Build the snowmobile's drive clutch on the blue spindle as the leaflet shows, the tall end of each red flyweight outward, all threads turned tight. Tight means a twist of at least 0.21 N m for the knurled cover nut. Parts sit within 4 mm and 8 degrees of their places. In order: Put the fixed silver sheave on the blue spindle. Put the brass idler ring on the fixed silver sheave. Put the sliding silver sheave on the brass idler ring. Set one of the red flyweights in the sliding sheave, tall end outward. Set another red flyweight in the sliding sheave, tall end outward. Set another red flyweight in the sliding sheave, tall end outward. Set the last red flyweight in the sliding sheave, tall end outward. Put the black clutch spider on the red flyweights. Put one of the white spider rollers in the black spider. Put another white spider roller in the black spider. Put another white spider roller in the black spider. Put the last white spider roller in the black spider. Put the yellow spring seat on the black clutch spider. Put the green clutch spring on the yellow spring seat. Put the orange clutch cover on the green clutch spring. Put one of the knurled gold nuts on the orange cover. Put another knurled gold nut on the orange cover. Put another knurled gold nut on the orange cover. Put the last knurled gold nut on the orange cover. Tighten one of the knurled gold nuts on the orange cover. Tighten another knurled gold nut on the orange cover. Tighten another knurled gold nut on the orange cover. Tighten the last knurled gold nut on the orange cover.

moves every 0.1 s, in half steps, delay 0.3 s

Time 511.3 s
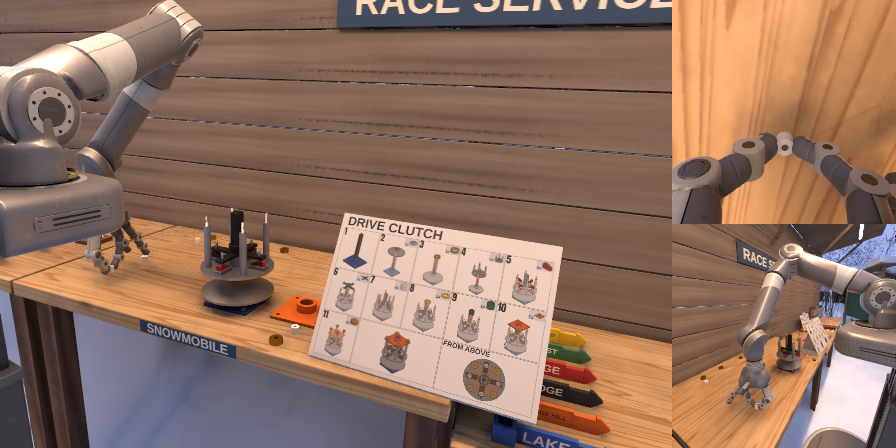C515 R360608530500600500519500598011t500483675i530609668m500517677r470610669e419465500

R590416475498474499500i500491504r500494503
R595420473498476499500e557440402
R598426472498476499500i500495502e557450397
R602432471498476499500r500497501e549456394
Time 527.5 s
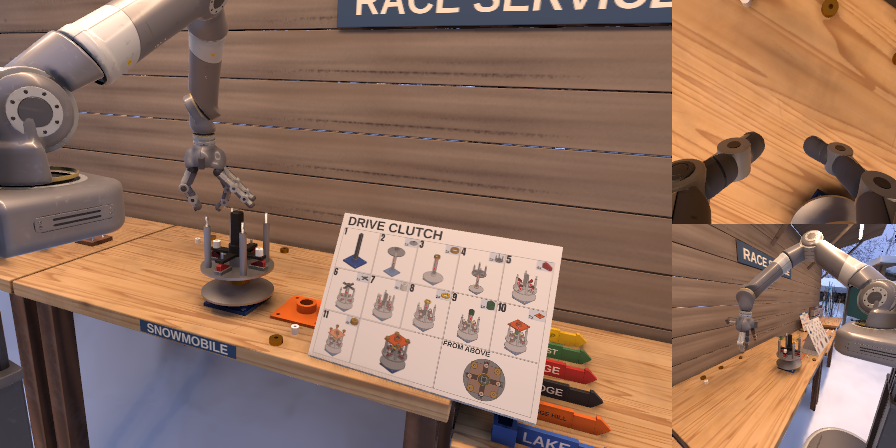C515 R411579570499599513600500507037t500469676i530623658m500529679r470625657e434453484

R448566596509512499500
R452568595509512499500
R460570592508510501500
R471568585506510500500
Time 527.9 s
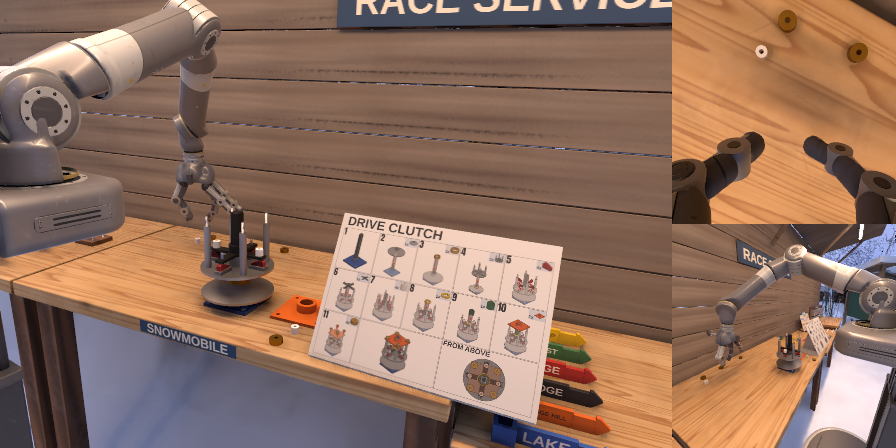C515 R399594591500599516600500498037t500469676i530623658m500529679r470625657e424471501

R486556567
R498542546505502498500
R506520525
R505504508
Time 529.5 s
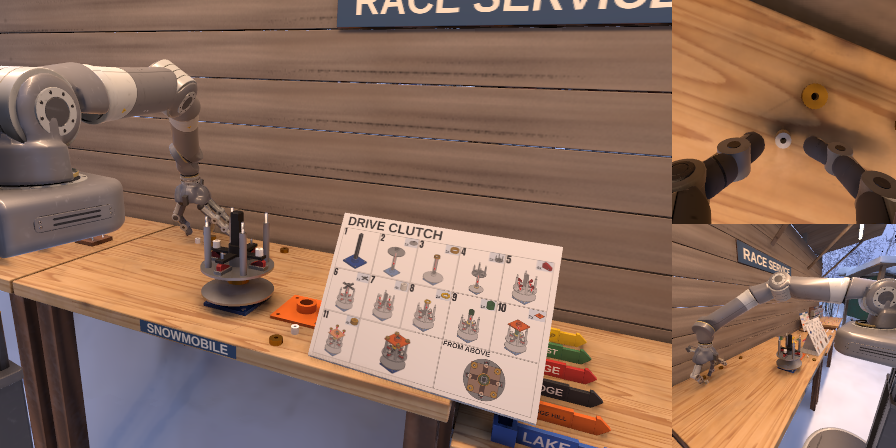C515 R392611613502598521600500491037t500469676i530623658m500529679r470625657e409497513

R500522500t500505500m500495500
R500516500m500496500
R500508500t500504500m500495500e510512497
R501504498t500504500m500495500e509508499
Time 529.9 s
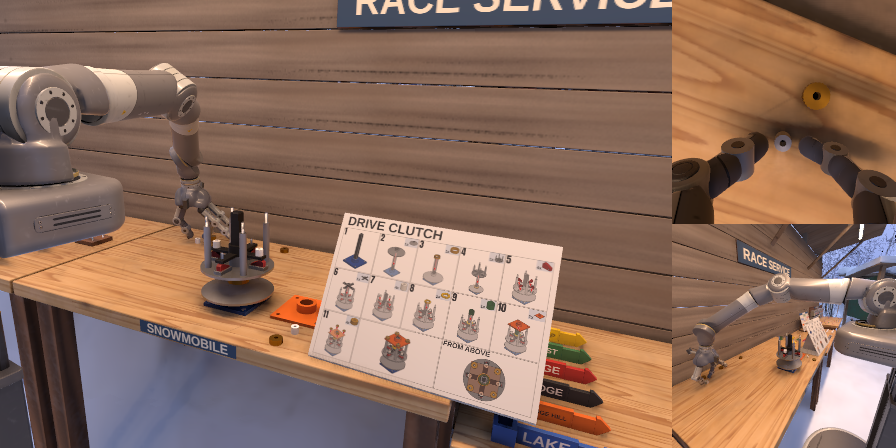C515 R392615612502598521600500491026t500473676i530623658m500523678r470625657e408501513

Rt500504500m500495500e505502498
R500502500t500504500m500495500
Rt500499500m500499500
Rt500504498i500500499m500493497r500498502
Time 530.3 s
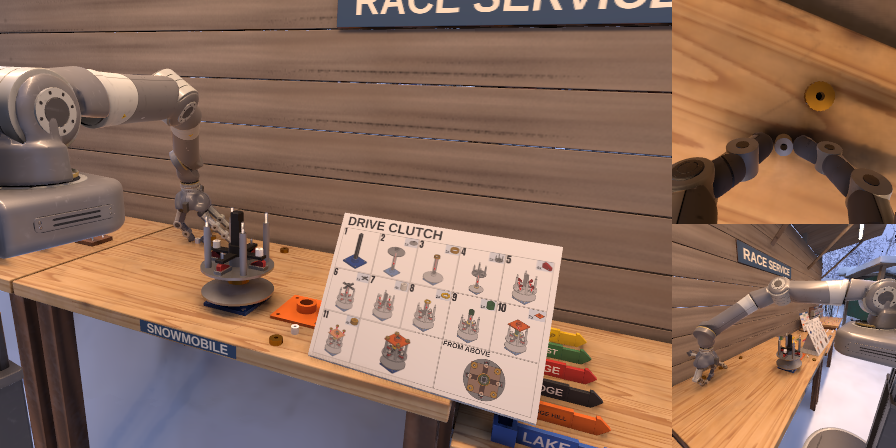C515 R392617612502598521600500491015t500478676i530623658m500517678r470625657e410502513

R501500498t500508497i500496503m500487494r500493506
R500486483t500511496i500493506m500483493
R502464465t500509497i500493505m500487495r500492506
R518438445499498502500t500505498i500494504m500493497r500492506
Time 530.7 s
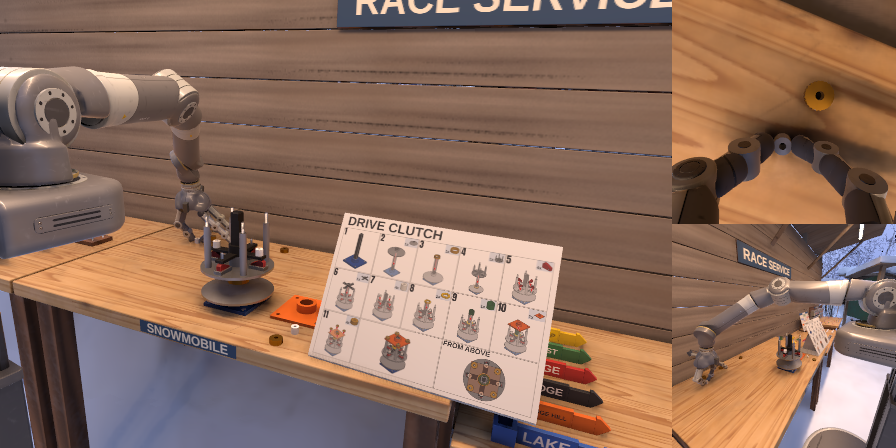C515 R392617612502598521600500491013t500479675i530621660m500515678r470624658e410502513

R535422432499496502500t500505499i500495503m500494498r500492506
R553418426499494502500t500506498i500492505m500492497r500492505
R565418421499492502500t500507498i500492505m500489496r500492505
R573420422497490501500t500508497i500492504m500487495r500492505
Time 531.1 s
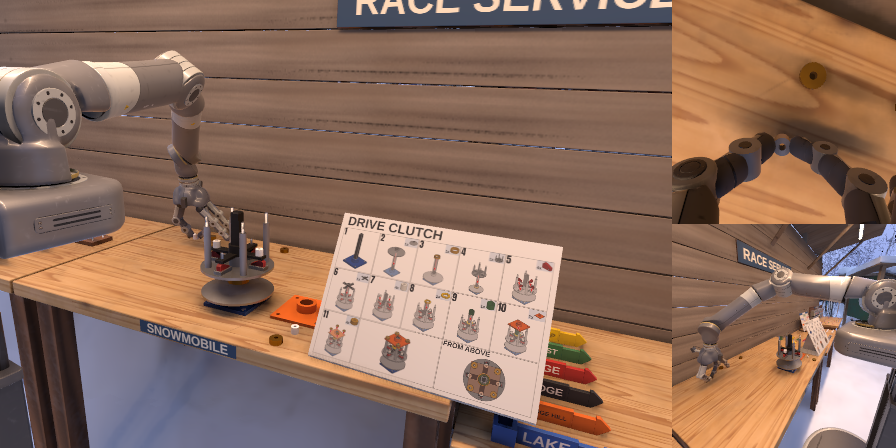C515 R395607603501598521600500492012t500480675i530611668m500515677r470614666e419483507

R577424422498490499500t500509497i500495503m500486495r500492505
R578428420498492499500t500510496i500495502m500484493r500493503e559428419
R575432417497494501500i500495502r500496502
R576436415497492501500t500511496r500497501
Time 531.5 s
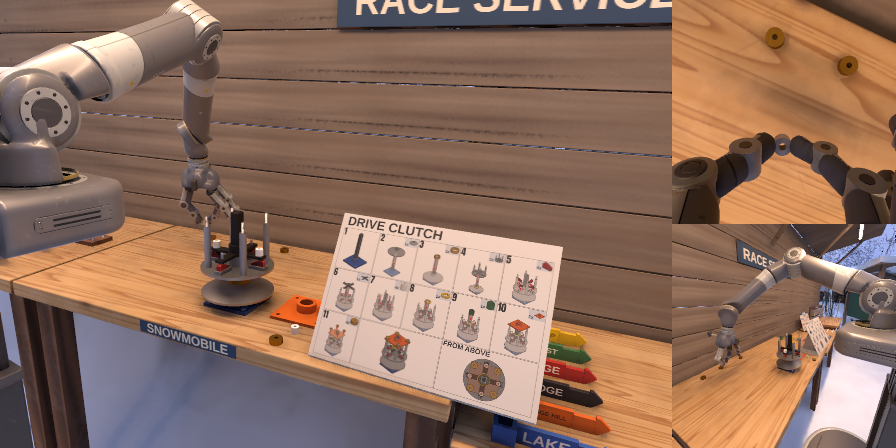C515 R409589586500598522600500498011t500480675i530602673m500515677r470604672e432462492

R575438412497492501500i500497501r500496502
R574442408497492501500e538450401
R574448403497492501500e535456398
R573454399497492501500e528460395
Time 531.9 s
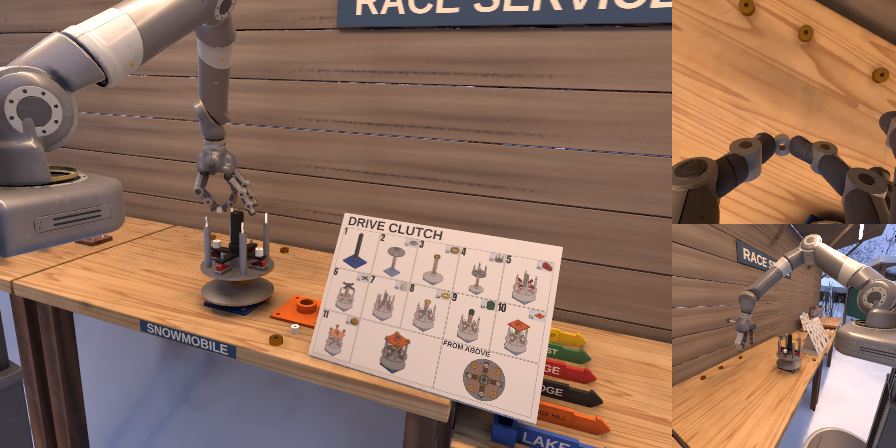C515 R426575568499598522600500504011t500480675i530596675m500515677r470598675e442447472

R568458395497492501500
R562470393497490501500
R556482393497490501500
R548504396499490502500e515490412
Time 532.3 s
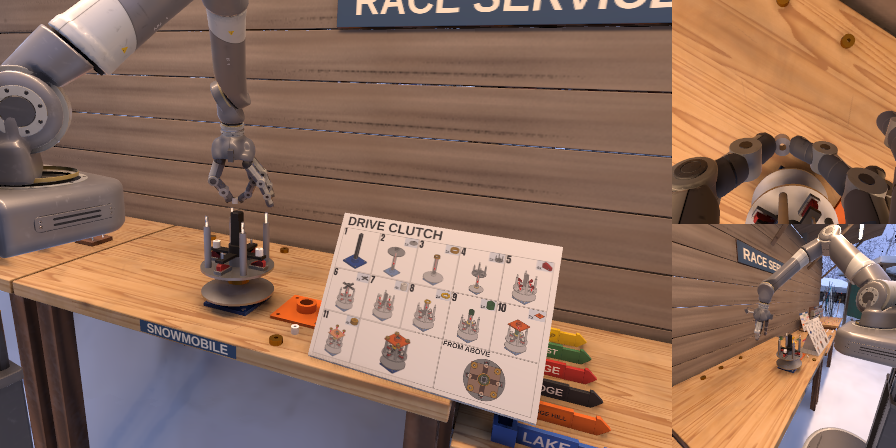C515 R442563546498598522599500510011t500480675i530595676m500515677r470595677e448437448

R538526407499490502500
R525552439497492501500
R510570472497496501500
R501570492
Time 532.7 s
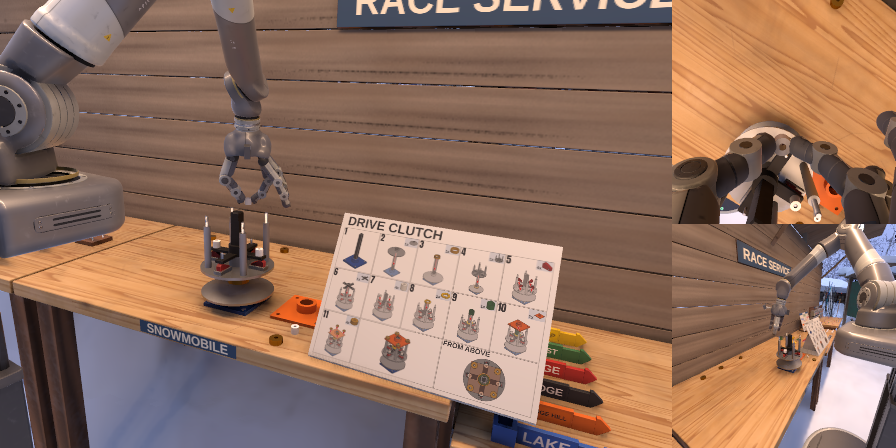C515 R453562523496598521598500518011t500480675i530595676m500515677r470595677e450433429

R499558496
R499532497e512516515
R500510500e505506504
Rt500509497m500487495
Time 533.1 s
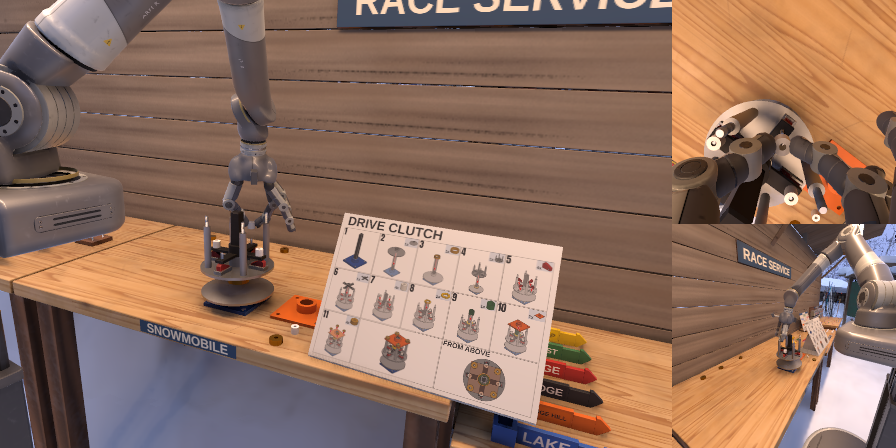C515 R455576516494598520598501520011t500480675i530595676m500515677r470595677e455439434

Rt500505498i500499501m500492497r500499500
Rt500504499i500500501m500494498r500500499
R497498501502500494500i500501500r500502499
R497498501503502491500i500502499
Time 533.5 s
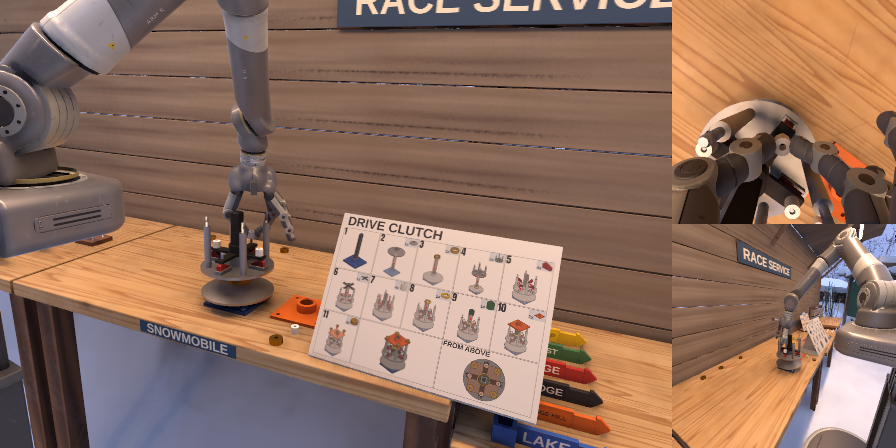C515 R455579516495598520598501520011t500480675i530595676m500515677r470595677e456440434

R497500501501502492500r500502499
R497506501
R502508501
R501508498
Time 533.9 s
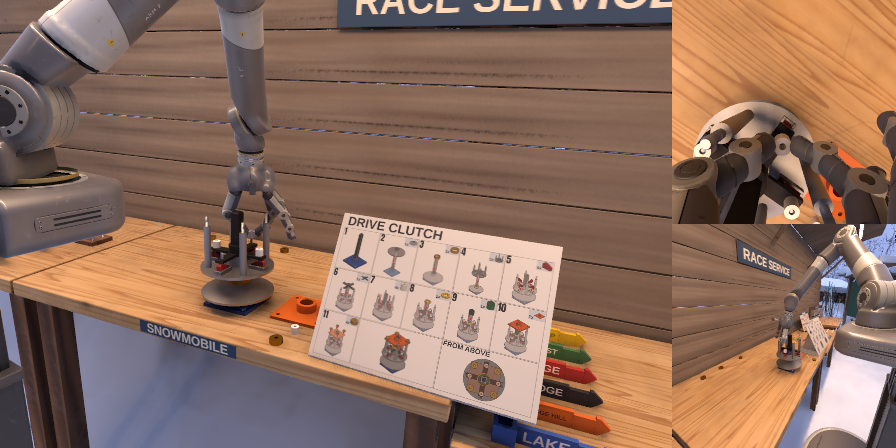C515 R455579516499598522598497519012t500480675i530596676m500515678r470596676e452437437

R500510500
R500512500
R500510500
R500510500
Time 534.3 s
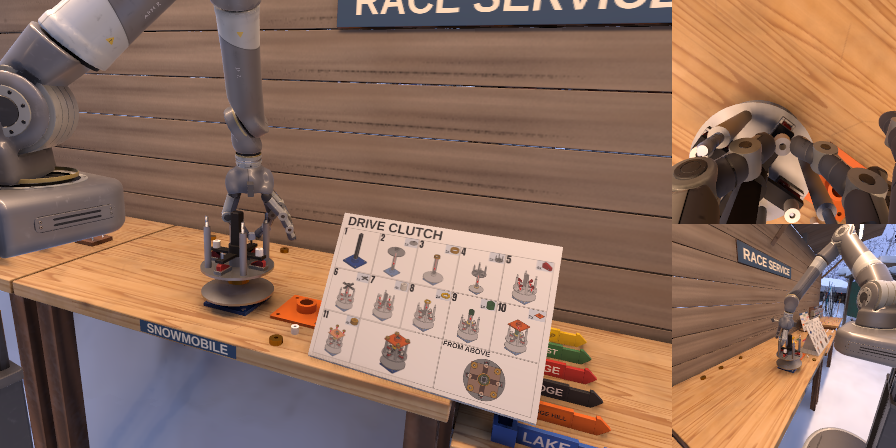C515 R455580516500598521598496519012t500480675i530597675m500515678r470596675e453438438

R500508500
R500506500
R500504500
hold
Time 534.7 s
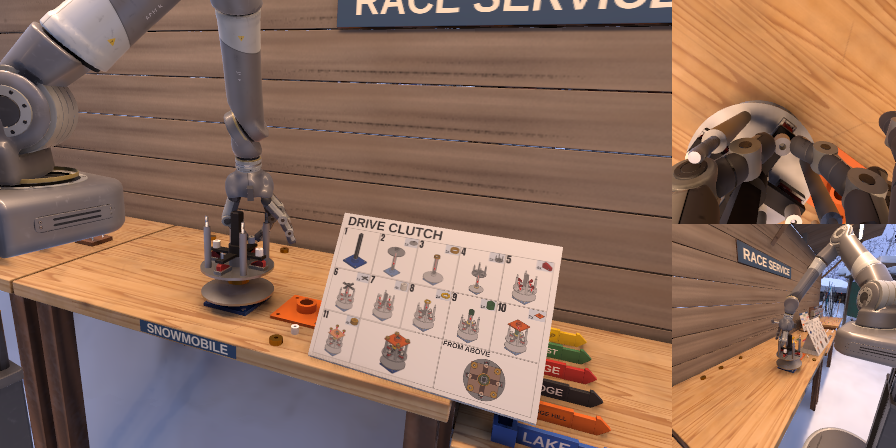C515 R455583517500598521598496519012t500480675i530597675m500515678r470597675e453439440

hold
R500502500t500503499m500496499r500501500
Rt500501500m500499500r500501500
Rt500499500m500501500r500499500
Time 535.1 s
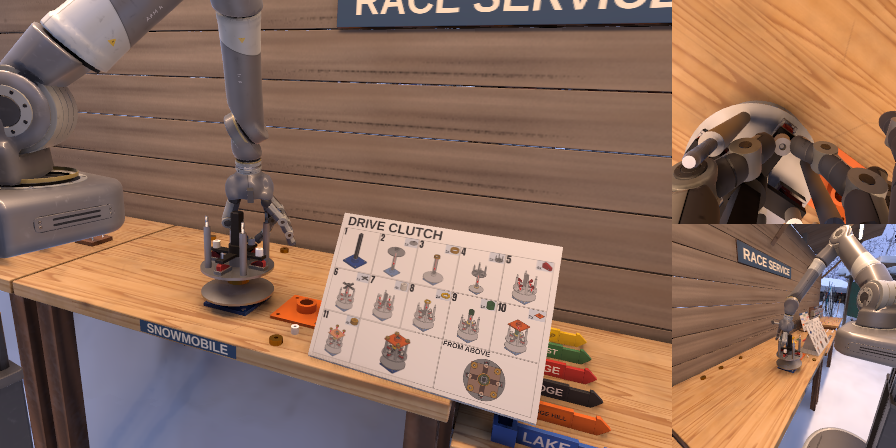C515 R455583517500598521598496519012t500480675i530597675m500515678r470597675e453439440

R500500500t500497500m500503500r500499500
Rt500496500m500504500
Rt500494500i500507497m500507500r500507497
Rt500496500i500516490r500517491
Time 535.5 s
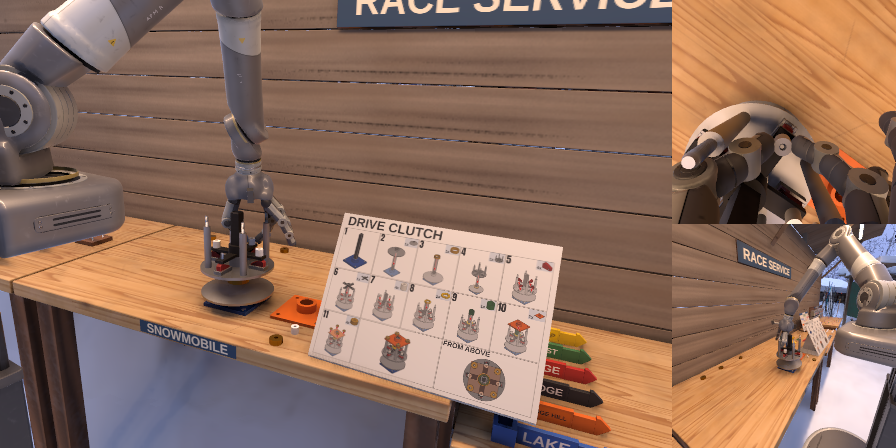C515 R455584517500598521598496519015t500478676i530597675m500517678r470596675e453439440

R500496500i500520487r500520488
R500480500i500516489r500516489
R498462499i500512491r500512491
R499450497i500507494r500508494
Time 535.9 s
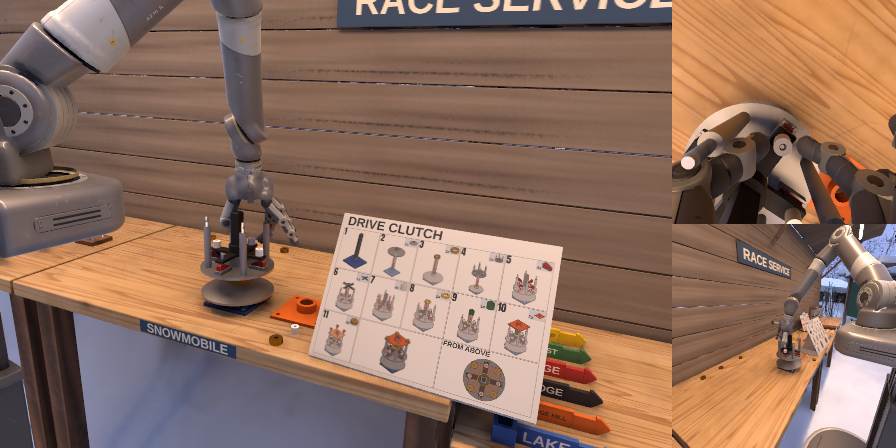C515 R455583517500598521598496519027t500474676i530611667m500524678r470611667e453439440

R500446500i500505496e488480462
R502438501r500502498
R500434500500498500500
R486442497500484500500
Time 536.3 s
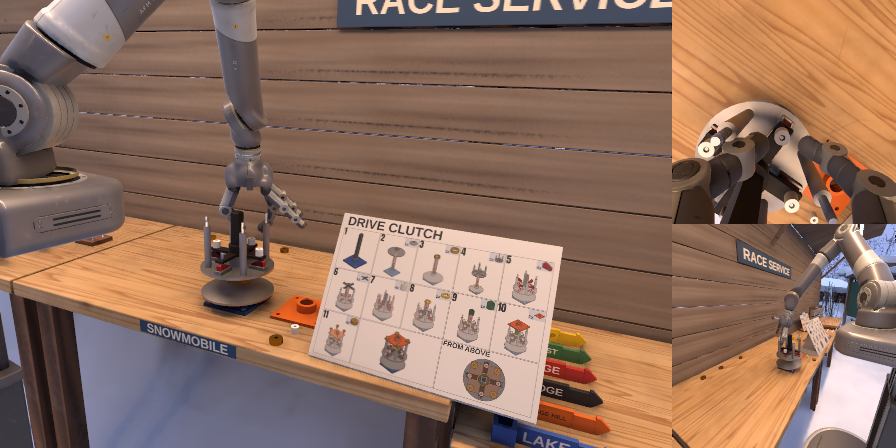C515 R455573517500598521598495519027t500473676i530623658m500524678r470623659e450434434

R472454494499468502500r500503497
R458466491499446502500e518510457
R443474488499428502500e530522460
R429480485499422502500e530524470
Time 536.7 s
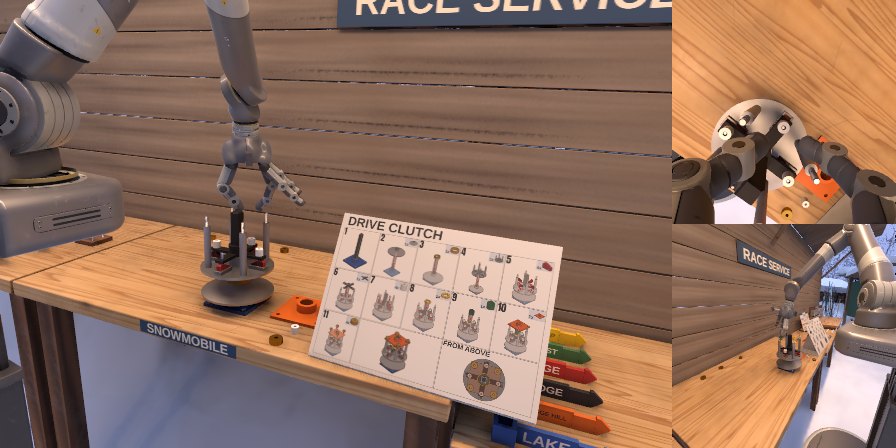C515 R451559516497598521593495536027t500473676i530625657m500524678r470623659e446430425

R417486482499422504500e527522484
R411492482497424501500e524520498
R405494480497424501500
R401498479497426501500
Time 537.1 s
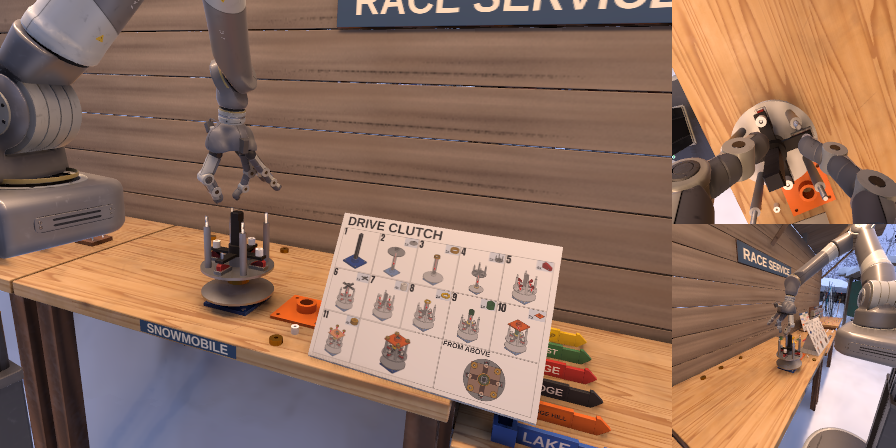C515 R434555512485598515557496582027t500473676i530625657m500524678r470622659e451434419

R399504478499430502500
R397508479499430502500
R397510479497430501500e513520558
R397514479497432501500e511520570
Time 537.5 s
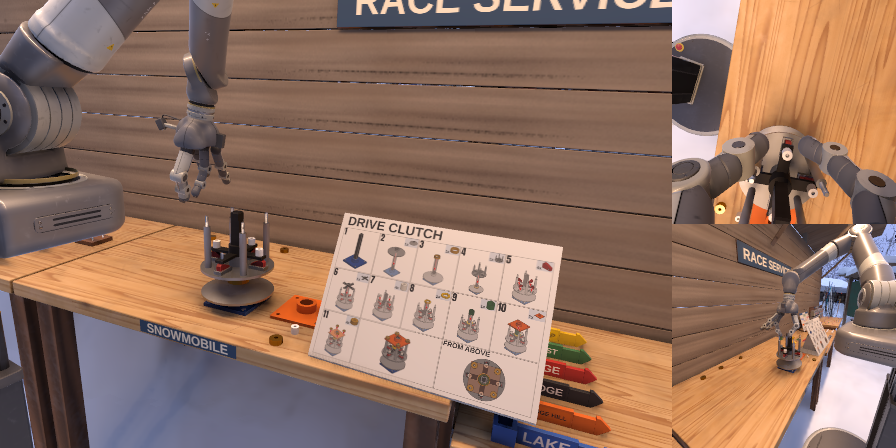C515 R415555507480598506511496599027t500473676i530625657m500524678r470622659e454437423

R399518480497432501500e500518581
R399520478497432501500e492518591
R401524479500430500500e483520598
R405528480500428500500e472522605
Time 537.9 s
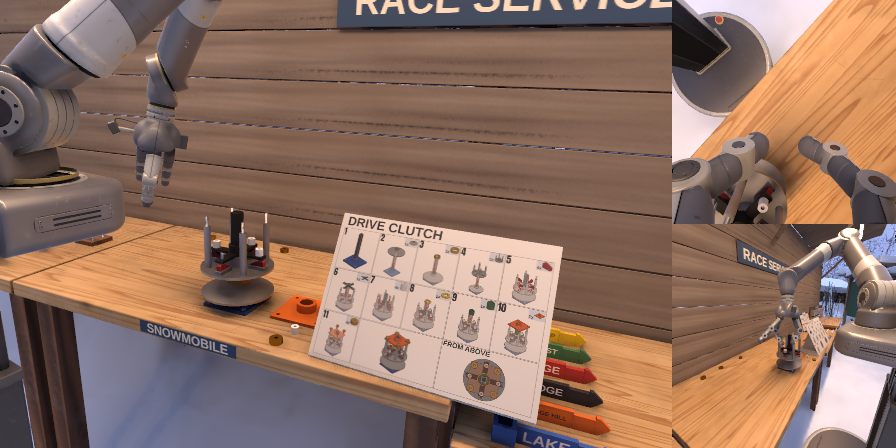C515 R392558502481598493457498590027t500473676i530625657m500524678r470622659e455440438

R408530483500428500500e461526607
R414534484500426500500
R423536485500424500500
R433540486500428500500
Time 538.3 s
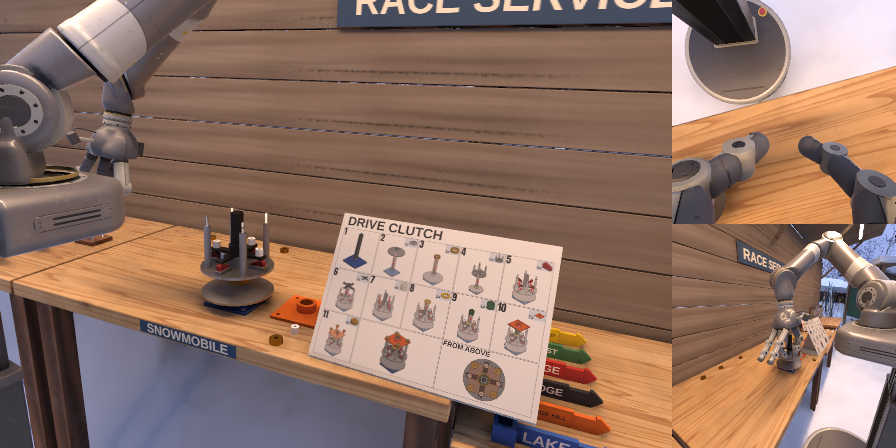C515 R370564498488598483416499554027t500473676i530625657m500524678r470622659e449445462

R447542489500438500500e443532579
R467542492500460500500e462532557
R485540495500480500500
R494524498
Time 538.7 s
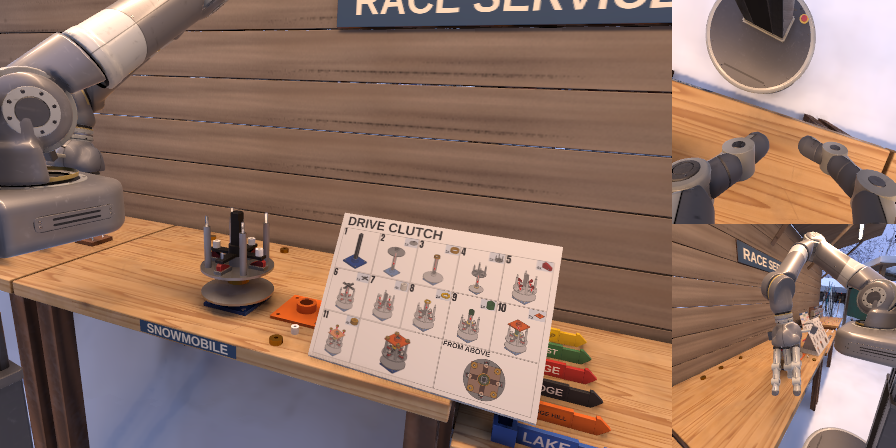C515 R356573494499598479400500502027t500473676i530625657m500524678r470622659e435452483

hold
hold
hold
B500500499
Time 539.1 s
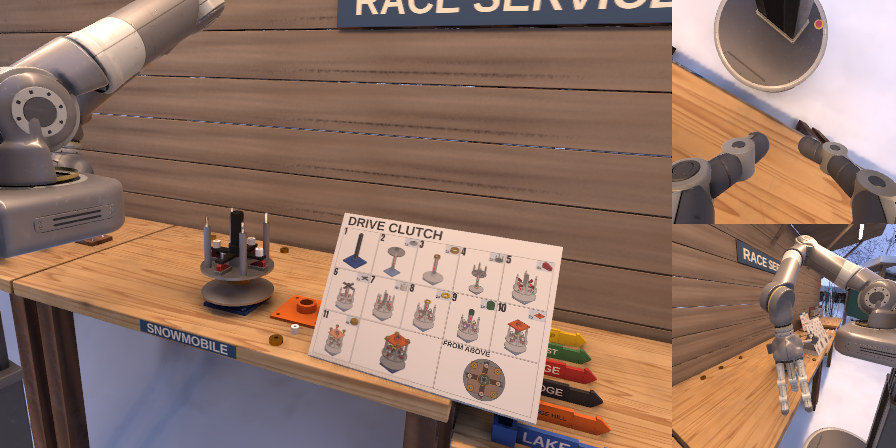C515 R353579494501598479400500493027t500473676i530625657m500524678r470622659e431455488

B499500494
B497500488
B496500481
B494500474
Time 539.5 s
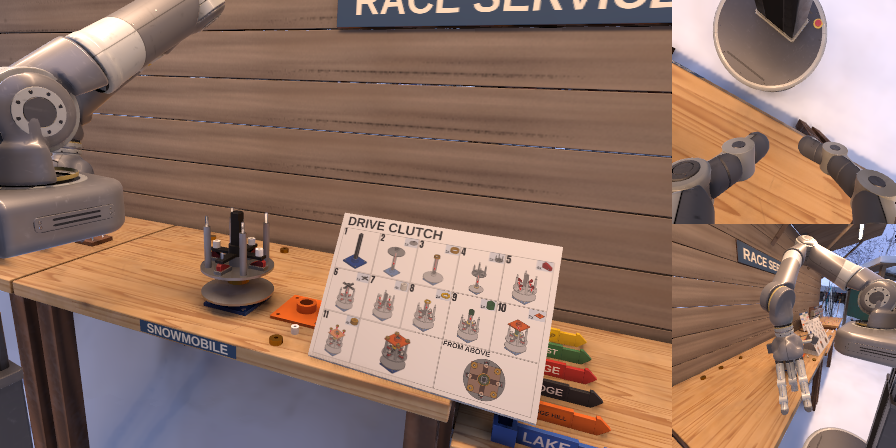C515 R354579494501598479400500494027t500473676i530625657m500524678r470622659e432455487

R502500501 B493500468
B492500463
B491500458
B489500452
